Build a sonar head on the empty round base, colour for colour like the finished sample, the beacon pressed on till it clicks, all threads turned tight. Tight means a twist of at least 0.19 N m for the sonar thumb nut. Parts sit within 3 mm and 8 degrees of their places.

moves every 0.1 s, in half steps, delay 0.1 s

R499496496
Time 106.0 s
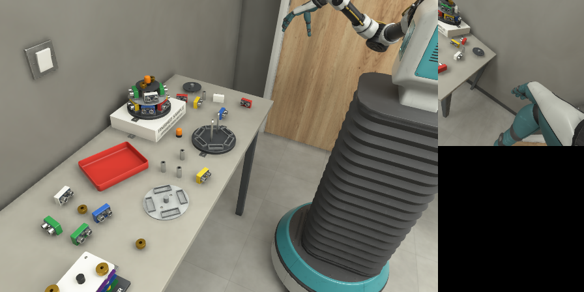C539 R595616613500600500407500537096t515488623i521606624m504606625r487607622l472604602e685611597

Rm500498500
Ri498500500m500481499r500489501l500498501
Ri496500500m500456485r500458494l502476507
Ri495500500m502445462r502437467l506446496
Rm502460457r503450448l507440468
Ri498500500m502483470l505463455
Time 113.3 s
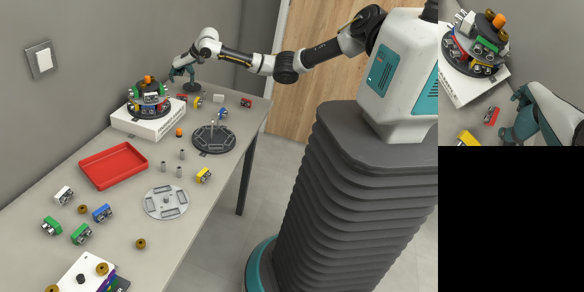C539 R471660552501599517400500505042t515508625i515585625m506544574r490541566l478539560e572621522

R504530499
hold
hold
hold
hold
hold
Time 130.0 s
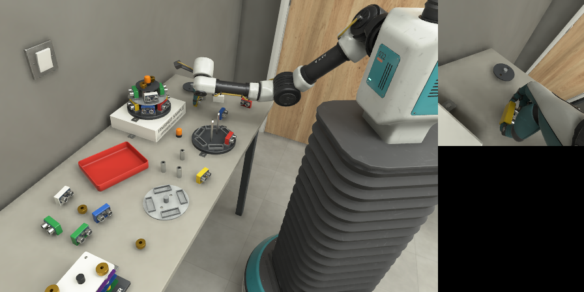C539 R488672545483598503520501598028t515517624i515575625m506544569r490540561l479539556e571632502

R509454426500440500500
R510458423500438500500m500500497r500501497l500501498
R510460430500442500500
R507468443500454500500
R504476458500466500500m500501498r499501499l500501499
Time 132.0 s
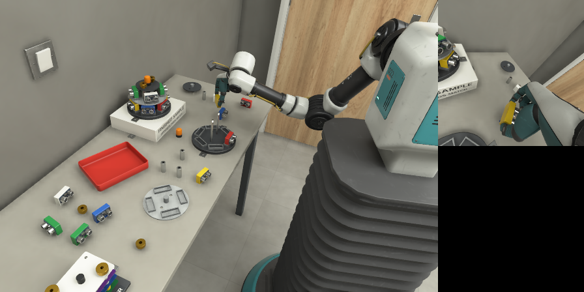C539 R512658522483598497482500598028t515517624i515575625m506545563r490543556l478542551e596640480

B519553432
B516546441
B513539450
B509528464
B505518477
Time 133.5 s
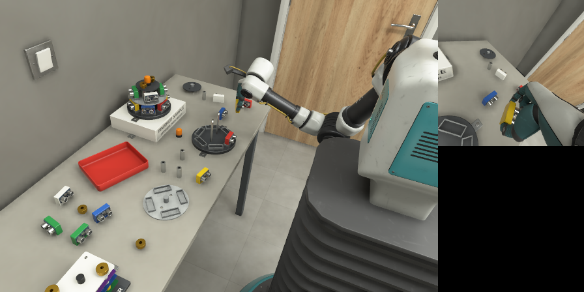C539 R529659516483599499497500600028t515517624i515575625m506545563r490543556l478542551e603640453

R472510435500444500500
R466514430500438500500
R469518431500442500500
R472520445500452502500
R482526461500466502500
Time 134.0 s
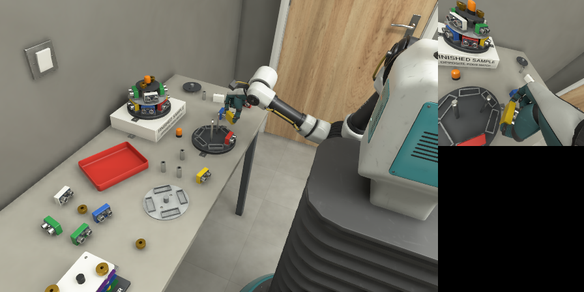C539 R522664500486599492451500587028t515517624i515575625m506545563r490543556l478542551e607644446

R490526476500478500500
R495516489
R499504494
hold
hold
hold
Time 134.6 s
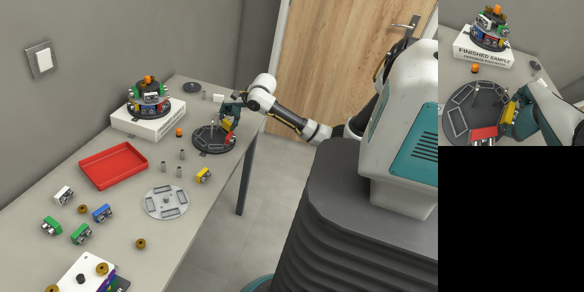C539 R520668496487599490439500580028t515517624i515575625m506545563r490543556l478542551e608645443

hold
hold
R500498500
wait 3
R496502499503502487500
R492506500506506476500
R489506497508504473500
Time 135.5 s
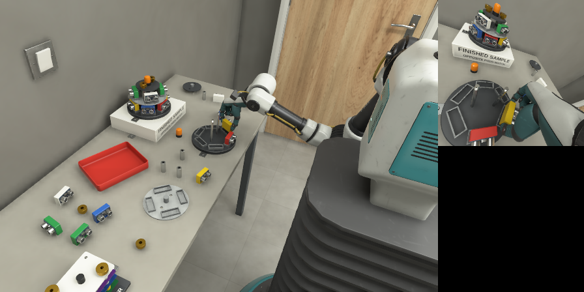C539 R520669496490599491440501580028t514517624i515575625m506545563r490543556l478542551e606645443

R491504496505502480500
R497502497503500489500
R500502498
R498500499
R493498498500500502500
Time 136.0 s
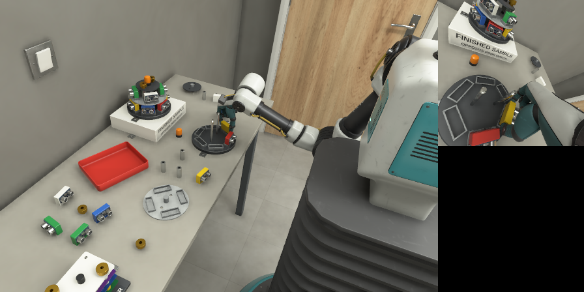C539 R518671496504600495442507581028t514517624i515575625m506545563r490543556l478542551e596644439

R498500499498500509500
R504502501496500517500
R509504502495500522500
R511506502495500522500
R508506500496500515500
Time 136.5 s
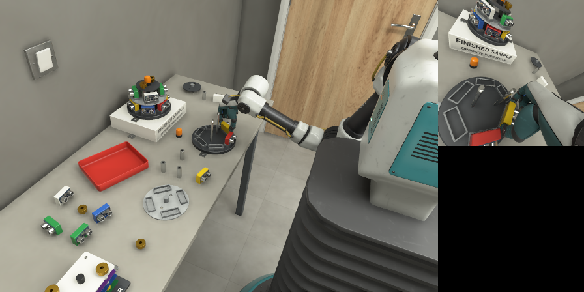C539 R518672496495600492442503581029t514515624i515573625m506545563r490543556l478542551e602645441

R506502499497500511500
R501500498
hold
hold
Rt501507499i501495499
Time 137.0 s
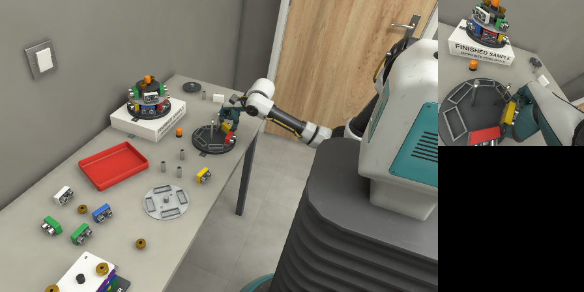C539 R519673496486599490442500581029t514516624i515574625m506545563r490543556l478542551e608645442

Rt500499500i500499500
Rt500498500i500502500
Rt500496500i500504500
Rt500495500i500507500m500499503r500499502l500499501
Ri500506500m500500506r500497503l501498505
Rt501499500m500500506r500499505l500499503
Rm500500506r500499503l501498505
R500488500500502500500m500499505r500501504l501499504
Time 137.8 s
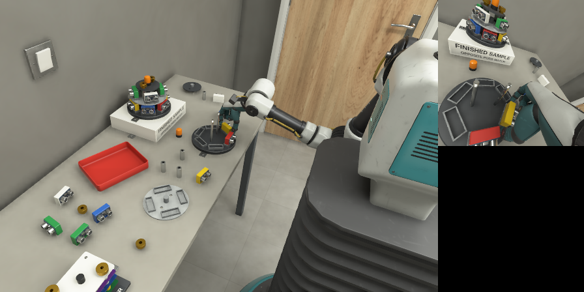C539 R519673496486599490442500581038t514510624i515582625m506544568r490541559l478541554e608645442

R500472502500504500500t500501500m500499504r500500504
R497458515500516500500l500500502
R496452534500532500500r500500502
R494456553500550500500m500500501r500500502l500500501
R492464568502564500500r500499501
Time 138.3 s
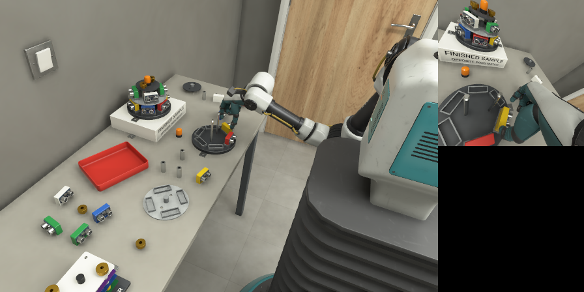C539 R519667500485598491451501587037t515511624i515582625m506543574r490541564l478539559e604644444

R489474573502572500500r500499501
R489482575502574500500
R491494572500570500500
R491506564502562500500
R495516547502546500500
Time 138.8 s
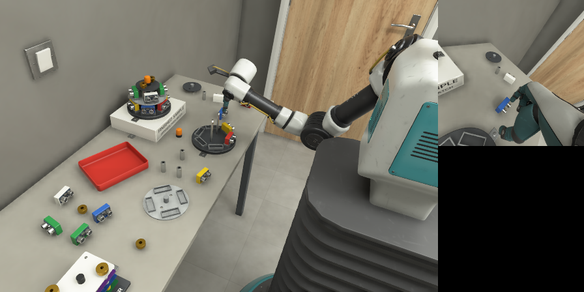C539 R516661519483598501511501599037t515511624i515582625m506543574r490540566l478539559e586637450

R496526528502528500500
R499524513500514500500
R500510502
hold
hold
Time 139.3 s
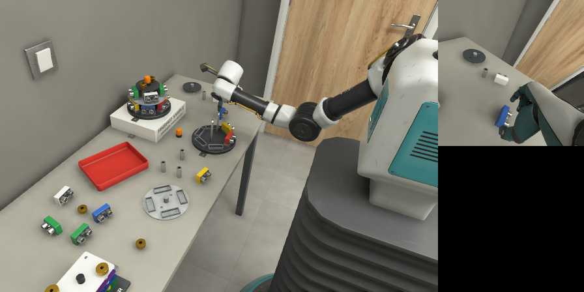C539 R515667527484599505534500594037t515511624i515582625m506543574r490540566l478539559e578632452

hold
R500510500502498500500t500497500i500503500
R500526502
R500534502500498500500
R500532500
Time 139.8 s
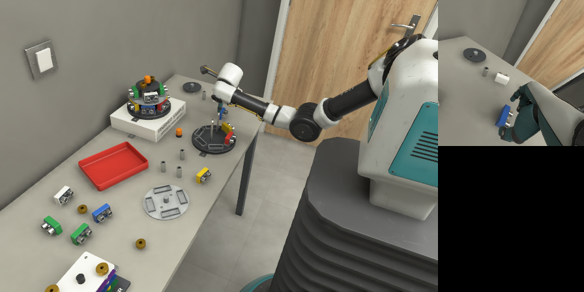C539 R515670528484599506533500594040t515509624i515584625m506543574r490540566l478539559e579633452

R501526498
R501518498
R501508498
hold
hold
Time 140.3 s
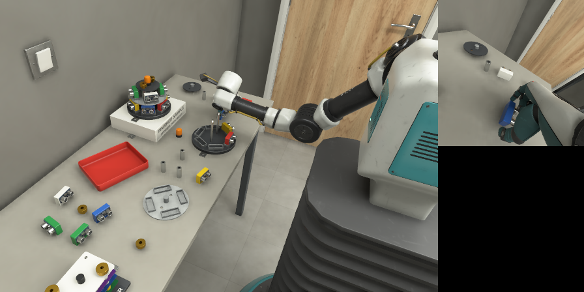C539 R515676528484599506533500594041t515508624i515585625m506543574r490540566l478539559e579633452

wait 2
Rt500506500i500494500
hold
Ri500495500
Rt500504500i500495500
Ri500495500
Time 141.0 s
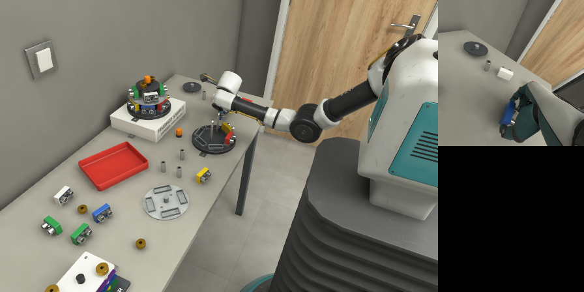C539 R515676528484599506533500594032t515514624i515579625m506543574r490540566l478539559e579633451

Rt500503500i500495500
Rt501500500i500499500
Rt500504500i500496500m500500499
Rt501509499i501492499m500500497r500500497l500500498
Rt500512498i501489498l501500497
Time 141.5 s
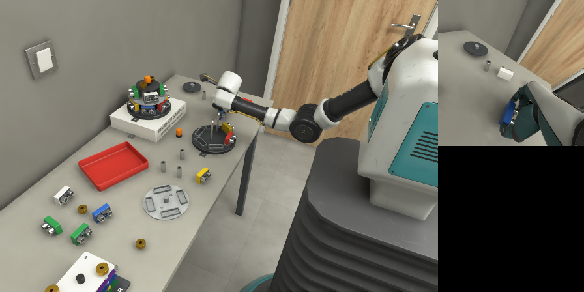C539 R515676528484599506533500594029t515515624i515576625m506543574r490540566l478539559e579633451

R501494498m500500497r500500497
R501480496500496500500t500512498i501488498m500500497r500500497l501501498
R499466494500490502500m500500497r500500497l501500498
R497460488500474502500t501512499m500500497r500500497l500500498
R495462481500458500500m500500497r500500497l500500498
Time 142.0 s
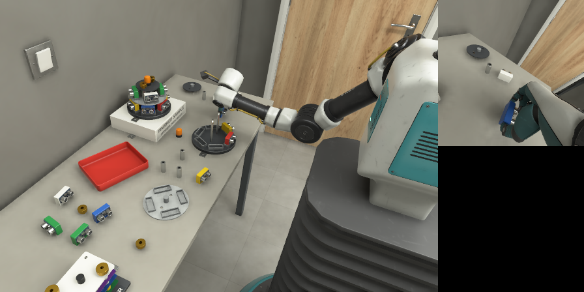C539 R515672527483598505528500596027t515517624i515575625m506543569r490540561l479540555e580633452

R491464473500442500500
R489466470500434500500m500500497r500501498l500501498
R488470468500428500500
R488472466500424500500
R488476466500424500500m500501498r499501499l500501499
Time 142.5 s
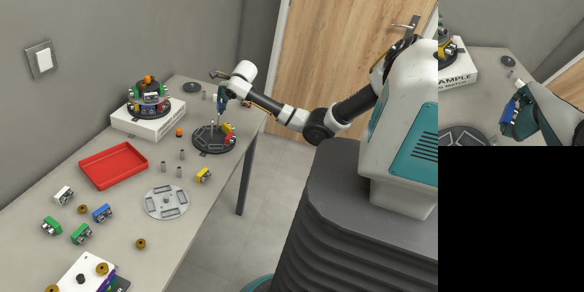C539 R512665520483599495473500596027t515517624i515575625m506543564r491541558l479541552e590637453

R488480466500424502500
R488482466500424502500
R488486466500424500500m500501500r500501499l500500499
R488490466500424500500
R486494466498424500500
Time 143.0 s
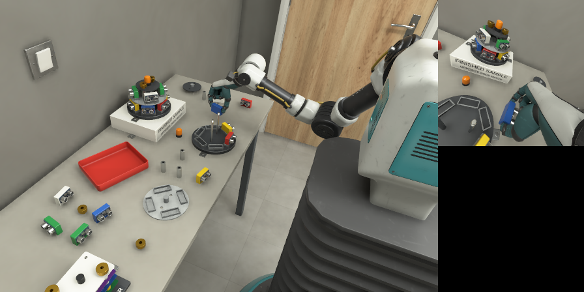C539 R509661512490599487419500558028t515517624i515575625m506545563r490542556l478542551e599635461

R488500466498424500500
R486504468500428500500
R489512470500438500500
R489520474498448500500
R496528483498464500500
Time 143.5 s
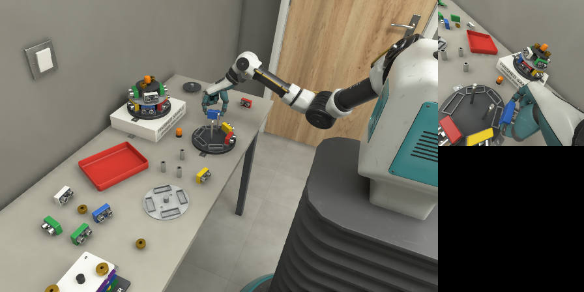C539 R506663504500599483400500500028t515517624i515575625m506545563r490542556l478542551e594630467

R498530490500480500500
R501518496
hold
R501496498
hold
hold
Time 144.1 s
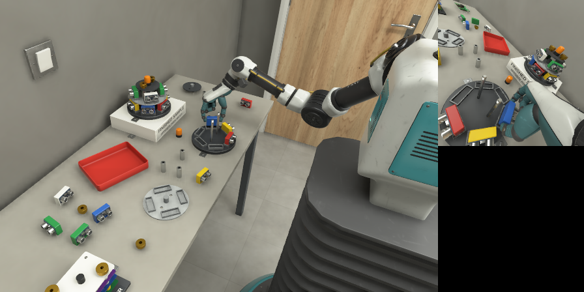C539 R506669502502598483401500487028t515517624i515575625m506545563r490542556l478542551e590629467

R499500494514498497500
R498504490527498491500
R499504486527500491500
R500502490519500493500
R501504496512500497500
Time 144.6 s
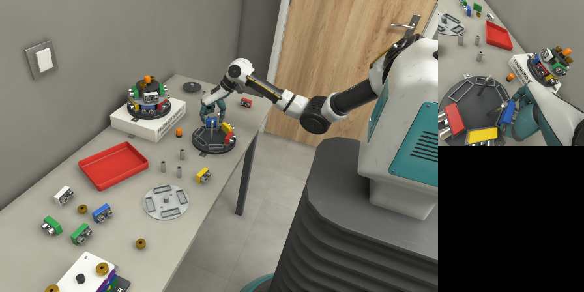C539 R505670501507600497401506487028t515517624i515575625m506545563r490542556l478542551e589632462

R501504498
R501500494
R496498491498500500500
R497498495490500502500
R500500502483500504500
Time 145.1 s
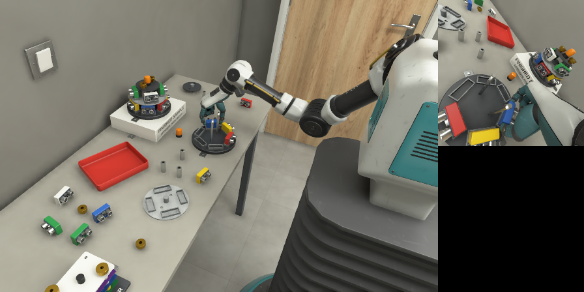C539 R505671501507600500401507487029t514516625i515574625m506545563r490542556l478542551e588633460

R502504508479500507500
R502506508481500507500
R503504505484500504500
R503502503490500502500
hold
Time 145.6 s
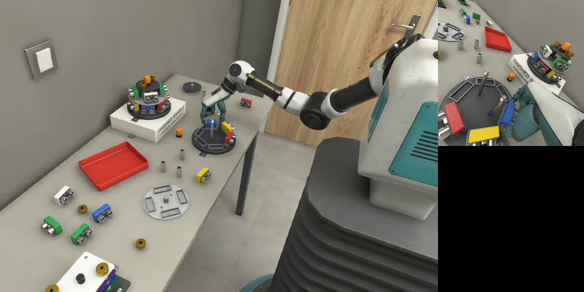C539 R505673502504599484401501487029t515516625i515574625m506545563r490542556l478542551e589630465

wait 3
Rt501510499i501493499r500501500
Rt500503500i500497500r500501500
Rt500499500i500501500r500499500
Rt500497500i500503500r500499500
Rt500495500i500505500
Rt500495500i500507500m500499505r500499504l500499504
Rt500498500m500500506l500499503
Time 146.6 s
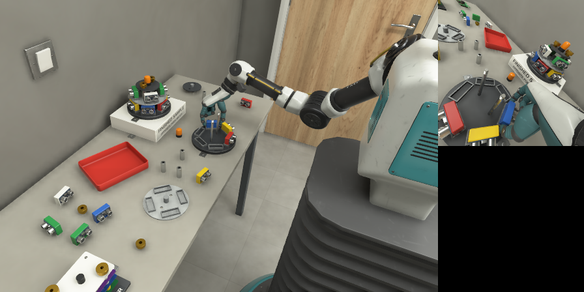C539 R505673502503599483401501487034t515513625i515577625m506545563r490542556l478541551e589629466

Rm500500506r500499507l501498506
R501492498t500501500m500500505l501500503
R504478499m500499505r500500504l500500503
R508464506500504500500l500500502
R523454525502510501500r500500502
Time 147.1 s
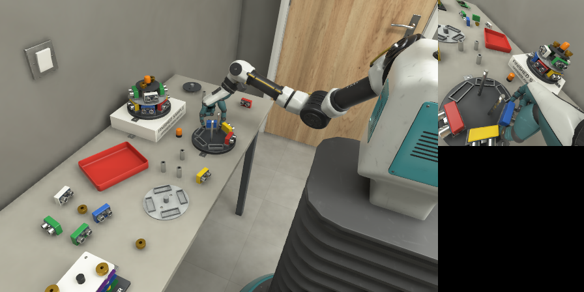C539 R506671503503599483401501487038t515511625i515583625m506544573r490541564l478540557e590629467

R541452550504518501500m500500501
R559460574508526500500l501500501
R573470589508532500500
R580482598510536500500
R581490604512538499500
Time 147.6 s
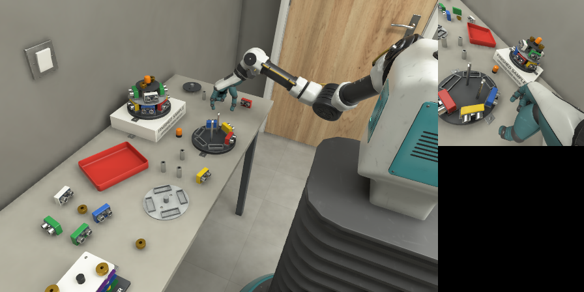C539 R517662517500599488400501505037t515511625i515583625m506544574r490541566l479540559e603625475

R580498602512538499500
R577502596512536497500
R570508586510532498500
R556512571508526498500
R541518550506518499500
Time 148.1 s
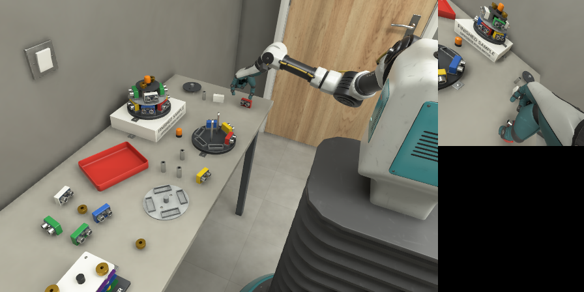C539 R536663544499600497407500536037t515511625i515583625m506544574r490541566l479540559e619617484

R524520529503512497500
R511512512
R502502501502502500500
R501496498
hold
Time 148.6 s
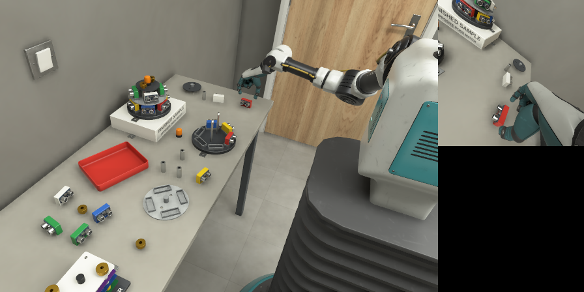C539 R542667552500600500411500545037t515511625i515583625m506544574r490541566l479540559e620617484

hold
hold
R498510500500502500500t500497500i499503500
R497522503500504500500
R497532503i500502500
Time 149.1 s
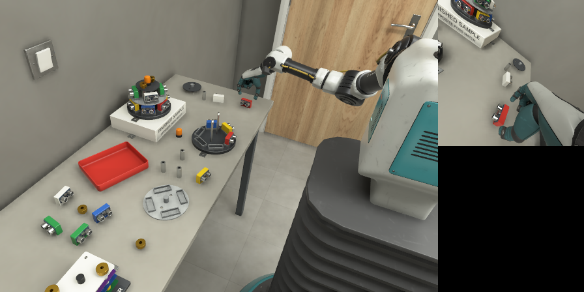C539 R542669552500600500411500546040t515510625i515584625m506544574r490541566l479540559e620617484

R498532500
R500526498
R501518496
hold
R501500498
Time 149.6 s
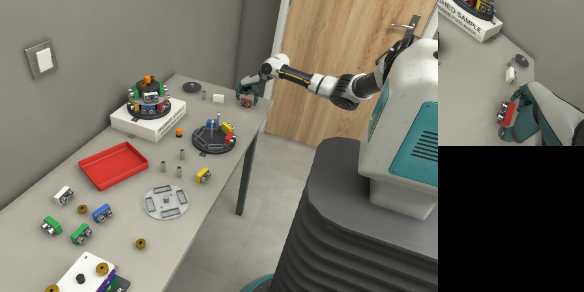C539 R542676553500600500412500547042t515508625i515585625m506544574r490541566l479540559e615620482

hold
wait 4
R501494496
hold
hold
hold
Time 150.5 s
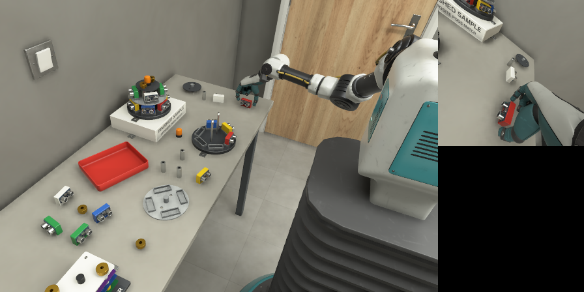C539 R542676553500600500412500547042t515508625i515585625m506544574r490541566l479540559e616620481

Rt500504500i500495500
hold
Rt500504500i500495500
Rt500503500i500495500
Rt500503500i500495500
Rt500503500i500495500
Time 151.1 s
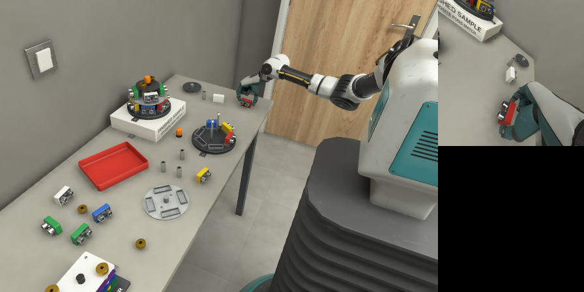C539 R542676553500600500412500547033t515513625i515578625m506544574r490541566l479540559e616620481

Rt500504500i500495500
Rt500504500i500495500
Ri500497499
Rt501507499i501493499m500500498r500500498l500500499
Rt501512498i501489498m500500497r500500497l500500497
Rm500500497
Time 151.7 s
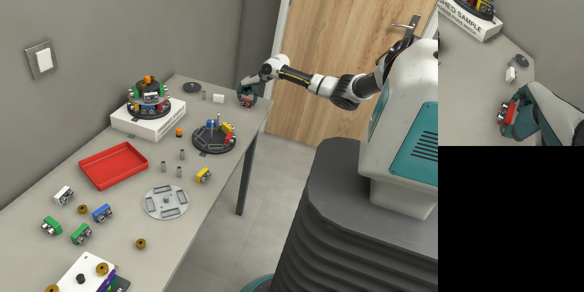C539 R542676553500600500412500547029t515515625i515575625m506544574r490541566l479540559e616620482

R501488498500504500500t501512498i501487498m500500497r500500497l501500498
R504474499500508500500m500500497r500500497l501500498
R509462502502518500500m500500497l500500498
R518458506502534500500m500500497r500500497l500500498
R525458510500550500500
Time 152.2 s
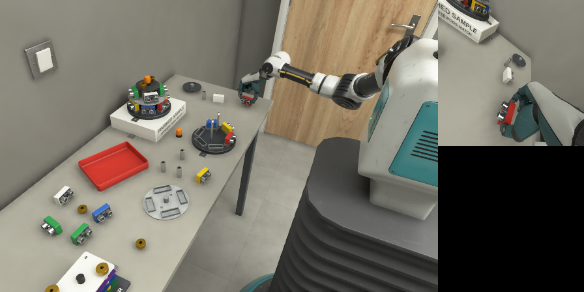C539 R543672553500600500415500553028t515516624i515574625m506544569r490540561l479540555e618619482

R530458515500564500500m500500497r500501497l500501498
R533456517500572500500
R535458516500574500500m500500497l500501498
R535458518500576500500m500501498r499501498
R533458519500574500500
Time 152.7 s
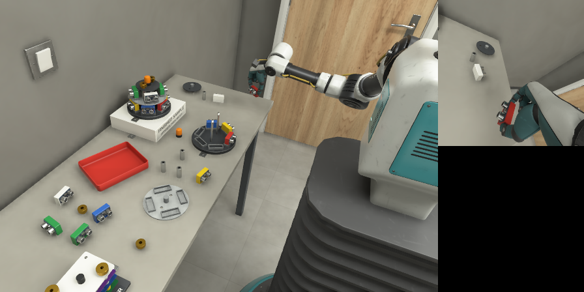C539 R551662558500600500456500590028t515516624i515574625m506544564r491541558l479541552e623619482

R531460517500570500500
R528464514500562500500
R523472509500550500500
R518478506500536498500
R511484503500522498500
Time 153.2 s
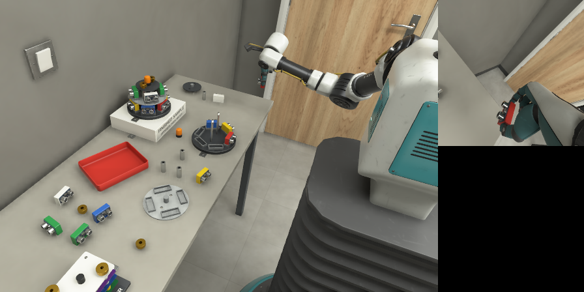C539 R558653562500600500512500599029t515516624i515574625m506545563r490542556l478541551e614619482

R504490501500510500500
hold
hold
hold
B501506504
B502518511
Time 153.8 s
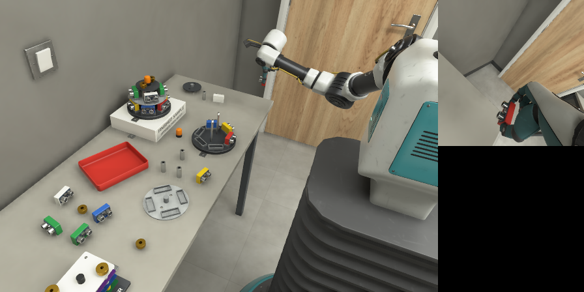C539 R560652563500600500522500598029t515516624i515574625m506545563r490542556l478541551e612619482

B503532519
B505543525
R495490487 B506552531
B506559535
B506563537
